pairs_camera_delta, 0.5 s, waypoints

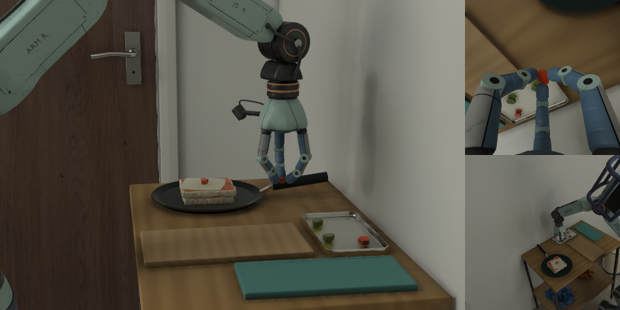R 94 38 1411, 1 97 23, 82 -13 55, 15, tips 0 -16 146, 13 8 146, -13 7 146. Base. Camera 457, 0 -97 -24

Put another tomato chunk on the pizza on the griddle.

position x=-95 y=-19 z=+77 rotation rx=+0.3 ry=+3.2 rz=+1.4 grip=-2 thumb thumb_x=+0 thumb_y=+1 thumb_z=+0 index index_x=-2 index_y=-2 index_z=-1 middle middle_x=+0 middle_y=+0 middle_z=+0
